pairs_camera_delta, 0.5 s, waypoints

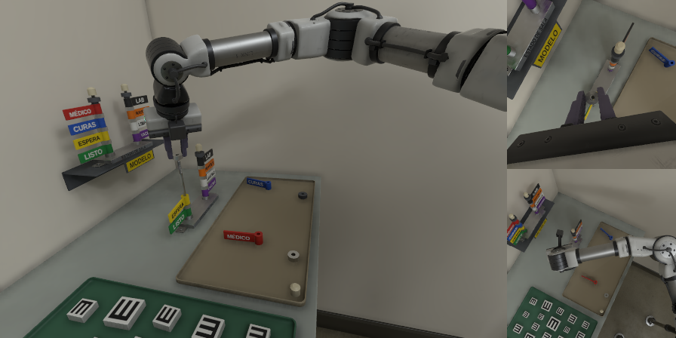R -187 -42 601, -16 66 73, 90 -20 38, 22. Camera 381, -5 -92 -38

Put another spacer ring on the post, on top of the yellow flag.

position x=+1 y=+9 z=+4 grip=-22
